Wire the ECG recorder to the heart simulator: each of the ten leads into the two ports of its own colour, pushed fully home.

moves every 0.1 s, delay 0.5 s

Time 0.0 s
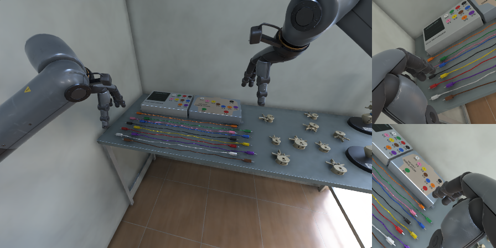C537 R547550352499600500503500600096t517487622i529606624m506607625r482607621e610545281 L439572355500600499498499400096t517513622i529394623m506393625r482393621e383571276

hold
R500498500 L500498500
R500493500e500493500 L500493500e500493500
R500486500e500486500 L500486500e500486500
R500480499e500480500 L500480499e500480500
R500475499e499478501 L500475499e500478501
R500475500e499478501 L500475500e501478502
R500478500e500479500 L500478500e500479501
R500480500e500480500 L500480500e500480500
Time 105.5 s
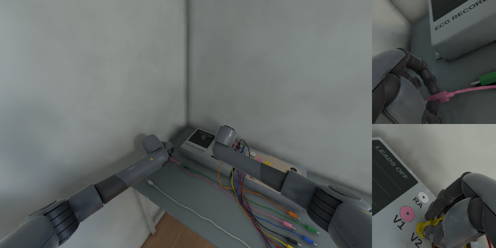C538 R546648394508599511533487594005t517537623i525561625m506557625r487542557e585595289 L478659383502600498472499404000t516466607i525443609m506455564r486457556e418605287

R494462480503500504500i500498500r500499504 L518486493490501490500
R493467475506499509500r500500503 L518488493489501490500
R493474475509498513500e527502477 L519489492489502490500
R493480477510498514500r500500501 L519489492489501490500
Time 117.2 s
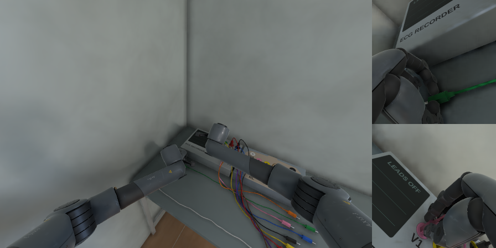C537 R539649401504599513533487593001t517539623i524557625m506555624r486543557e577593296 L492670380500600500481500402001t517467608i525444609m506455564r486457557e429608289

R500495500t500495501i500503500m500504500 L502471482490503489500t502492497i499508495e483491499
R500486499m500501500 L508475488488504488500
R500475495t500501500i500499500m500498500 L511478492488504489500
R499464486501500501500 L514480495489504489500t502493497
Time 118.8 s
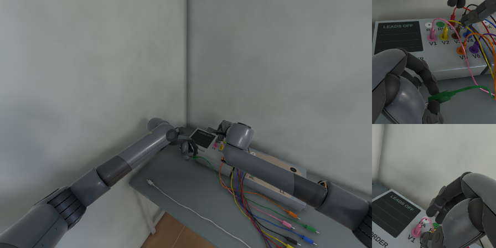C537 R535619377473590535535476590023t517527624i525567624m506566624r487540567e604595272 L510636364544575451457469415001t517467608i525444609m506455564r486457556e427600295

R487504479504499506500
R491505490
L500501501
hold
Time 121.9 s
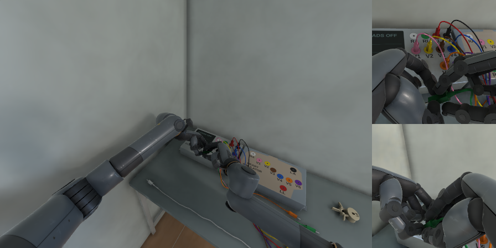C537 R521626362440564548540472587008t517534624i525560625m506558625r487540567e600612252 L517632365547571447455468417001t517467608i525444609m506455564r486457556e431598297

R502498499t504527487i499485494m500486493r500500497 L501498499t500501500i500499500
Rt503522491i499488496m500488495r500500497 Lt500502500i500499500
Rr500500497 Lt500503500i500498500
Rm500488494 L499500500t500503500i500497500
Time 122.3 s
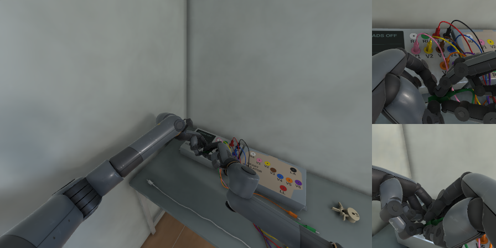C537 R521626362440564548540472587002t517538623i524558624m506556624r487540564e600612252 L517632365547571447455468417001t517467608i525444609m506455564r486457556e431598297

Rr500501498 L498499502t500505500i501493500m500500502r500501502
L495497505i501493500m500501505r500501505
L492496508t500502500m500502507r500502506
Rr500501499 L490495509m500501507r500502506
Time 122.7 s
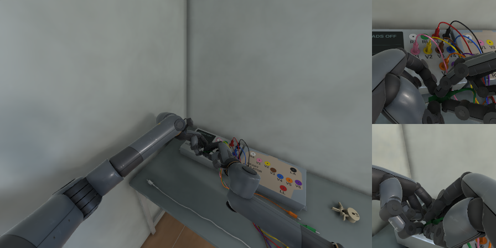C537 R521626362440564548540472587002t517538623i524558624m506556625r487540560e601612252 L518632365547571447455468417003t517468608i525443610m506455564r486457556e431598297

L490495509i500500499m500500505r500501505
L494497505m500500503
Lm500500502r500500502
hold
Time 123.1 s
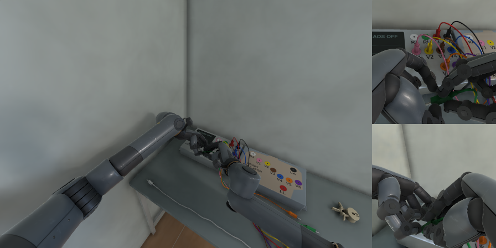C537 R521626362440564548540472587002t517538623i524558625m506556625r487541558e601612252 L516631366547571447455468417011t517473608i526435610m506456567r487458560e431597297

hold
R509494506499500499500 L490503497501500501500t500498500i500501500
R517488513498500496500 L478506495502499502500t501493498i500506498m500500498r500500499
R522485522495501491500t503524490i499487495r500501499 L467508492505499505500t500498499i500502499m500499500r500500501
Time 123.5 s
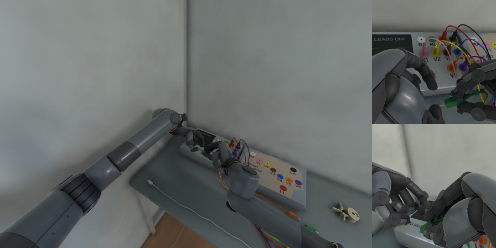C537 R521626362440564548540472587002t517538623i524558625m506556625r487542557e601612252 L513629369547571447455468417011t517473608i526435609m506457574r487460566e430596298

R523487529492502486500t503522490i499488495e514464536 L461510490508499508500t501492497i500507497m500500498r500500498
R521489529490502484500t503525488i499486494m500487493e509463539 L461511489511499510500t499502501i500498502m500500501r500500501
R518491527490503483500t504528486i499485493m500485492e502468536 L464510490512498511500i500497502
R515494524490503483500t504531484i499483493m500484491 L469509490512498511500m500500502
R515495524490503484500 L472508491512499512500
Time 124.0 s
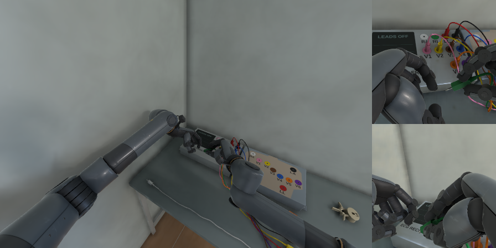C537 R527622367444569545538473588002t517538623i524558625m506556625r487542557e605605257 L504632367544575450457469415005t518469607i525439607m506456573r487460566e423598295

R514497524490502484500 L473509491512499512500
R514499525490502483500t504530485 L472510492512499512500
R514502526491502483500 L471511491511498512500
R514504527491502484500 L469511491512498511500
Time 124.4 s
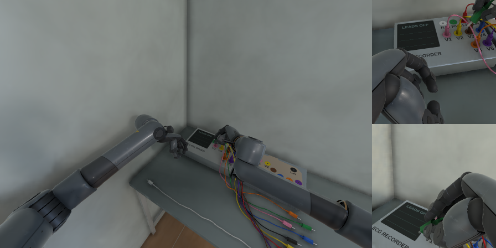C537 R536619378465587536536477591001t517539623i524558624m506555624r486543556e607591273 L489636363532588466464478409007t517470607i525437609m506456574r487460567e410600286

R516510531491502485500 L466514490512498511500e478498475
R518517534492502486500 L462517489510498511500
R518529532495502490500 L460521489507499508500
R515538525e477505511 L463524490504500504500
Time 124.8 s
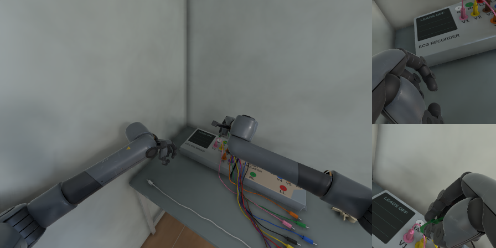C537 R543620389488597523533482593001t517539623i524558625m506555624r486543556e600584285 L476641360516597483469489406008t517470608i525436609m506456575r487460567e401601277

R510537514 L472522493502500502500
R506528506501500500500 L485517497
R503516501 L494509499
R501505500
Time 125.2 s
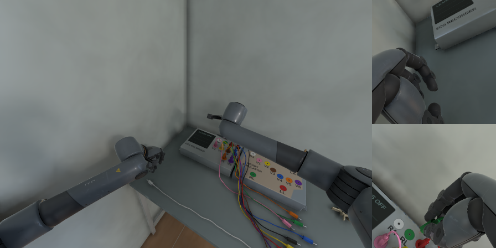C537 R550625401506599511533487594001t517539623i524558625m506555624r486543556e587581296 L462647356503600497472498404008t517470608i525436609m506456575r487460567e392600266

hold
L500500500
R499500500
L500500500
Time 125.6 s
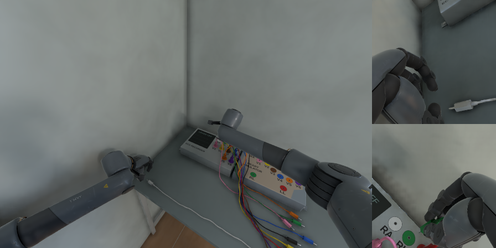C537 R554640406509599510533487594001t517539623i524558625m506555624r486543556e582584297 L451656354500600500472500404008t517470608i525436609m506456575r487460567e389600260

R499503500 L501503499
R499507500 L503508498500499500500
R499510501 L505514498500498500500
R500509501 L506518498500497500500
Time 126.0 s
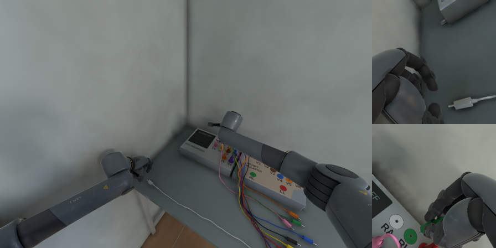C537 R554640406509599511533487593001t517539623i524558625m506555624r486543556e582584297 L451656354500600500472500404008t517470608i525436609m506456575r487460567e389600260

R501508500 L506520498500497500500
R501507499 L504521499
R500506499 L503518499
R499506500 L502513499
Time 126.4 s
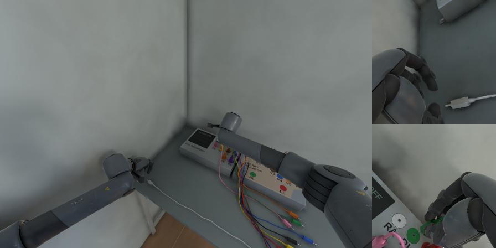C537 R553642406509599511533487594001t517539623i524558625m506555624r486543556e581585297 L452659354500600500473500404008t517470608i525436609m506456575r487460567e390602259

R500506500 L500507500t500494500i499505500
R501507500 L500503500
R501509500 Li499505500
R501512500 Li499504500
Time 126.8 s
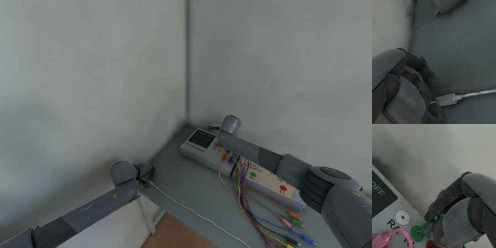C537 R553646406508599511533487593001t517539623i524558625m506555624r486543556e580587296 L454668353500600500475500403008t517470608i525436609m506456575r487460567e394607258

R501514500 Lt501500499i500504498m500500499r500500499
R501515499 Lt501499498m500500498r500500498
R501518499 Lt501496498i500505497m500500497
R502521499 Lt501495498m500500497r500500498
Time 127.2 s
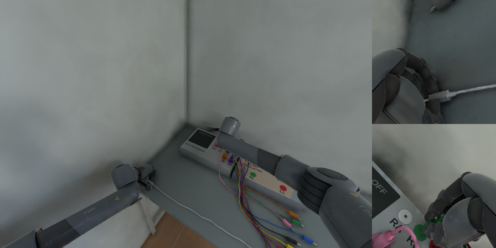C537 R553647407509599511533486593001t517539622i524558625m506555624r486543556e579587297 L454669353500600500475500403001t517466608i525441609m506456575r487460567e395608259

R502521499 Lt501494498i500505498r500499498
R501517500 Li500506497m500500498r500499498
Lt501493497r500499498
Lt501492497i499508496
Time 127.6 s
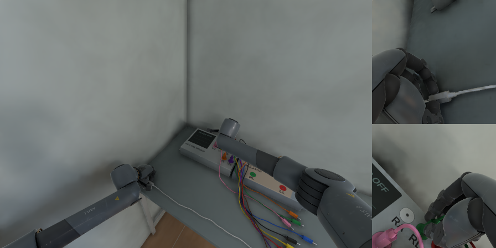C537 R553648408509599512533485593001t517539622i524558625m506555624r486543556e578588298 L454669354500600500475500403001t517467607i525442609m506456573r487460565e395608259

hold
Lt501491496i499509495m500500498r500500499
Lr500500498
L501503504t502490495i499510494m500500498
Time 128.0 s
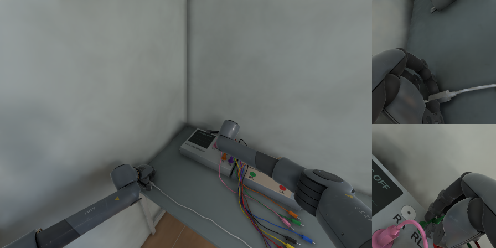C537 R553649408509599513533485593001t517539622i524558624m506555624r486543556e578589298 L454669354500600500475500403000t517466607i525442609m506456570r487459563e395608260

L501503506m500500498r500500498
L501503505t503489495i499511494
Li499511493m500500498r500499498
Lt503488494i499512493m500499498r500499498
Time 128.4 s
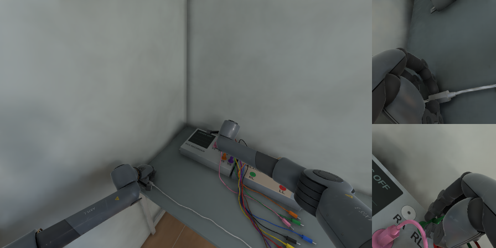C537 R553649408509599513533485593001t517539622i524558624m506555624r486543556e578589298 L454669354500600500475500403000t516466607i525443609m506456569r487459561e395608260

Lm500499498r500499498
R501515501t503522491i499488496m500489495 L501500503i499511493m500499498
R501507501t501506498i500496499m500497499 L503491503
R501500500t500499500i500501500m500501500 L507481504t502489495r500500499
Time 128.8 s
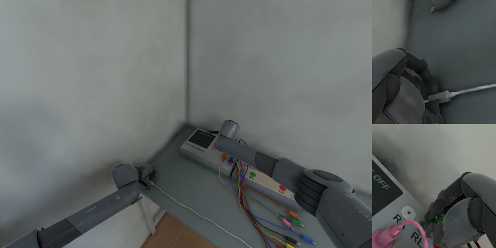C537 R554649408509599513533485593001t517539622i524558624m506555624r486543556e578589298 L455670354500600500475500403000t516466607i525443609m506456566r487458559e395608260

R501499500t500499500i500501500 L515472505499500499500
R501499500t500499500i500502500m500502500 L524467505497501497500e503493518
R501498500t500499500i500502500m500503500 L531468506495501495500t503489495i499510494e508493524
R501495500t499494500i501506500m500508500r500499502 L533472507492501493500
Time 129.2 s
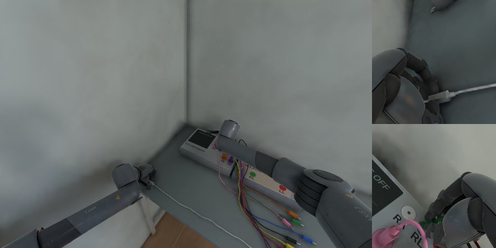C537 R554649407509599512533486593002t517539622i525558625m506556624r486543556e578589297 L455668354500600500475500403000t516466607i525443609m506455564r486457557e395607260

R500485498t499490500i501507499m500510500r500498506 L533478507490502491500
R498474494t500492500r500498507e515489499 L532481507489502489500
R494464486t500496501i500501500m500503500r500498506e522487495 L530483507489502489500
R490460477501500502500m500499500r500499505e527489491 L529485507488502489500t502490496m500500499
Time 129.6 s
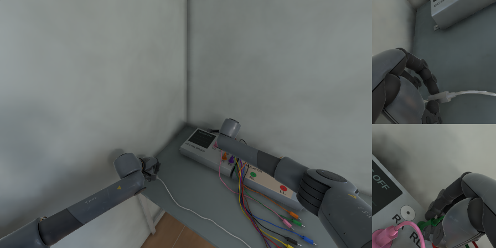C537 R554649406509599511533487593007t517536623i525561625m506558624r486543556e579588296 L464655356504600496475497403000t516466607i525443609m506455564r486457557e396605266

R488463469504499506500r500500503e533494483 L528487507488501489500
R487469465507499510500m500499500 L528488507489501489500
R488478465509498513500 L529489507489502489500
R489483468510498515500r500500501 L531489507489502489500
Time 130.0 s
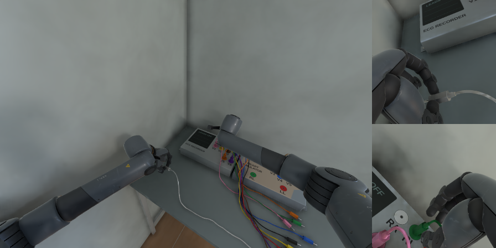C537 R552636402508599512533486593024t517527623i525567625m506567624r487540564e585584295 L480645358520595478470485406000t516466607i525443609m506455564r486457557e403604276

R489487470510498516500 L533489508489501489500t502491496i499509495
R489489472510498515500 L535489508490501490500
R489491472511497515500 L538489508491501491500
R489492472511497515500e516510468 L539489508493501493500
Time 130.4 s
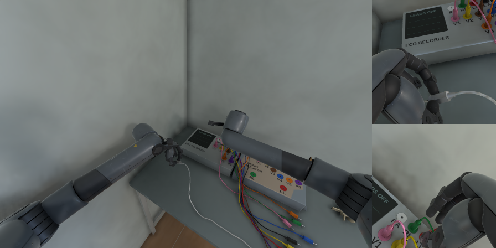C537 R546623388493597523533480592022t517527624i525566625m506566624r487540566e599584286 L493640361535585461465474410000t516466608i525443609m506455563r486457557e412602285

R488494471511498515500e513512468 L532491506496500496500t502492496
R486495468510498515500 L521494504499500498500
R482496464510497514500 L509498502
R479497463509498513500
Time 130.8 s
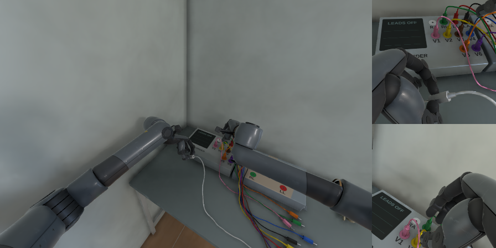C537 R541618376471588538536473590022t517527624i525566625m506566624r487540567e608589272 L510635364545573449459466416000t516466608i525443609m506455563r486457557e424601293

R479501471506499509500
R483505483503499504500
R491505494
hold
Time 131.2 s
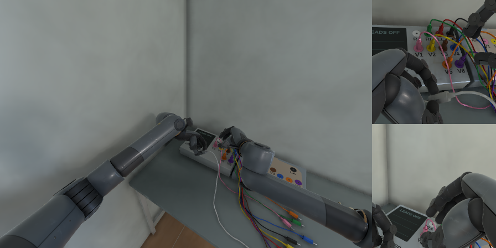C537 R535615365454575548539468587022t517527624i525566625m506566624r487540567e612595258 L517632366547570447457465417000t516466608i525443609m506455563r486457557e432598297

hold
R500500499
hold
L501500499
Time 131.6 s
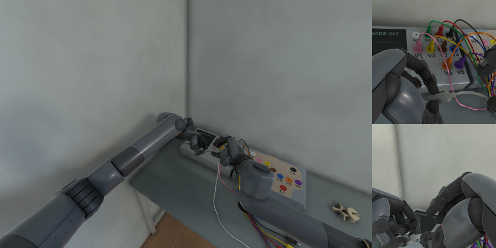C537 R528616356448568552540466585022t517527624i525566625m506566624r487540567e610602251 L517632366547571447458466416000t516466608i525443609m506455563r486457557e432598297

L501499499
L500498497
hold
hold
hold
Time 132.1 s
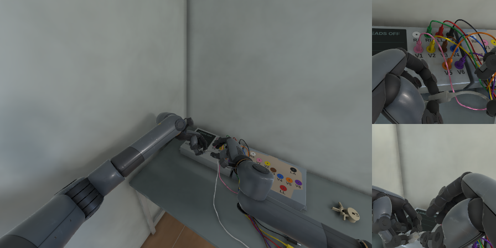C537 R528616356448568551540466585022t517527624i525566625m506566624r487540567e610602251 L517632366547571447458466416000t516466608i525443609m506455563r486457557e432599297

R496505502498503502500
R491510505496505504500e489510508 L499500500
R488513507496505505500e486512510
R488514508496505504500e485512509
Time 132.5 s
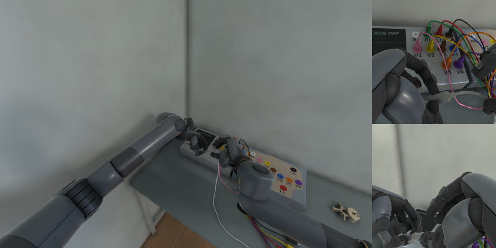C537 R528616356448568551540467585022t517527624i525566625m506566624r487540567e610602251 L517632365547571447458466416000t516466608i525443609m506455563r486457557e431599296

R489515508497503503500
R489513508t500504500i500497500m500498500
R492510506t500506500i500495500m500495500
R495506503t500506500i499495500
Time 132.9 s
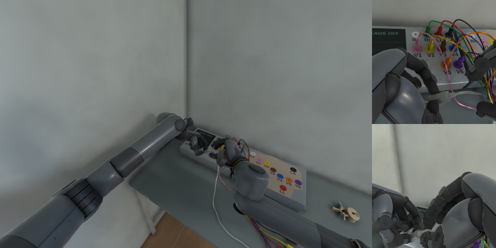C537 R525619358447568551546472584022t517527624i525566625m506566624r487540567e606606254 L517632365547571447458466416000t516466608i525443609m506455563r486457557e431599296

R498503501t500505500i499494500m500495500
Rt500505500i499495500m500495500
Rt500501500i500498500m500499500
Rt501511497i499494498m500495498r500500499
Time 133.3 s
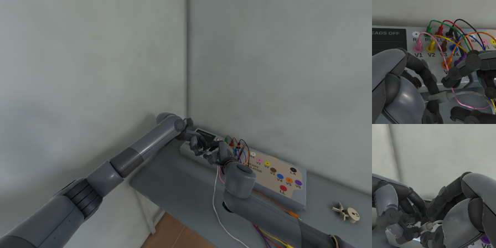C537 R521625361447568551549476584019t517529624i525565625m506565624r487540567e600610257 L517632365547571447458466416000t516466608i525443609m506455563r486457557e431599296

Rt502519493i499489496m500491496r500500497
Rt502520492i499488496m500490496
Rt502517493i499490496m500492496r500500497
Rt502515495i499492497m500493497r500500497 L500499500t502494498i499507496
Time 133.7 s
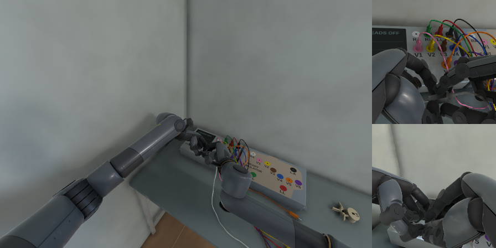C537 R520626362447568551549476584008t517535624i525560625m506559625r487540567e600610257 L517632365547571447458466416000t516466608i525443609m506455563r486457557e431599296

R501499499t502513495r500500497 L501499500t501498499i500502498
R502498499t502516494i499491497m500492497r500500497 L501498499t500501500i500499500
Rt503522491i499488496m500489495r500500497 Lt500501500
Rt503523491 Lt500502500i500498500
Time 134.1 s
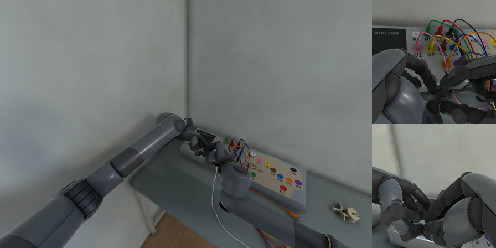C537 R520626362447568551549476584003t517538623i524558625m506558624r487540564e600610257 L517632365547571447457466416000t516466607i525443610m506455563r486457557e431599296

Rt503523490i499488495r500501498 L499500501t500503500i500497500
R500499500m500489495r500501498 L498499502t500506500i501493500m500501502r500501502
Rt503523490i499487495 L495497505t500506500m500501505r500501505
Rr500501499 L492496508t500503500m500500506r500501505
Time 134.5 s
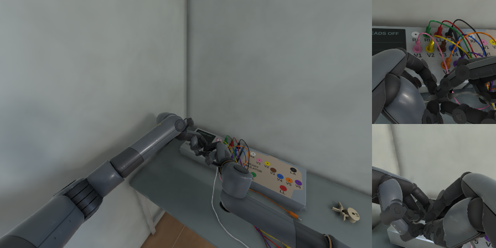C537 R520626361447568551549476584003t516538623i524557625m506558624r487540560e600610256 L517632365547571447457466416002t516466608i525442610m506455563r486457557e431599296

L490495509t501501500i500499499m500500506r500501506
L491496508m500500506r500501505
L494497505m500501505r500501504
hold
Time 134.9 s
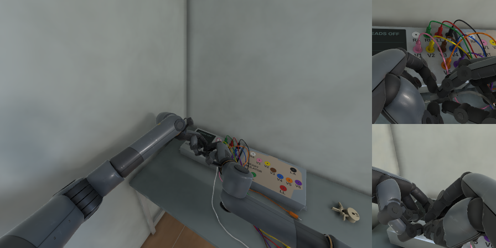C537 R520625361447568551549476584002t516539623i524557625m506558624r487541558e600610256 L516631366547570447457466416009t516472607i526436610m506456565r487458559e431598297

Lm500500502r500500501
hold
hold
hold
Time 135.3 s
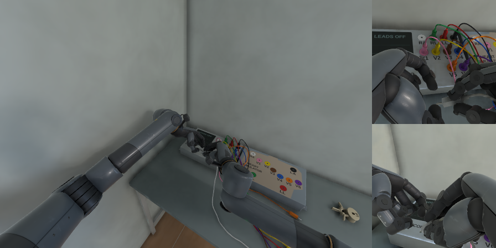C537 R521625361447568551549476584002t516538623i524557625m506558624r487542557e600610256 L513630369547570447457465416011t517473607i526435609m506456572r487460565e431596298

R507494506499500498500 L492497497502499503500
R514488514498500496500 L485494495505498506500
R517485525495500493500t504525489m500488494r500501499e509477525 L482492494509498509500
R518487533492500488500t503523490 L483493493511497511500
R517489534490499486500t504525489 L486494494512497512500
R514493531489499485500t504528487i499485493m500486493 L488494494512497513500
